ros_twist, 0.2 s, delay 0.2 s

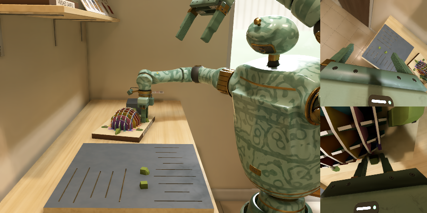R 363 -587 37, 0 0 -100, -59 -80 0, 37. L 522 107 473, 53 0 -85, 0 -100 0, 110. Base. Camera 916 751 490, -42 -87 -26, -90 43 2

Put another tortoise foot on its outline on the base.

right_twist: {linear: {x: 0.002, y: -0.001, z: 0.061}, angular: {x: 0.00, y: 0.00, z: 0.00}}
right_gripper: {position: 0.037}
left_twist: {linear: {x: 0.000, y: 0.000, z: 0.000}, angular: {x: 0.00, y: 0.00, z: 0.00}}
left_gripper: {position: 0.110}
cmd_vel: {linear: {x: 0.000, y: 0.000}, angular: {z: 0.00}}
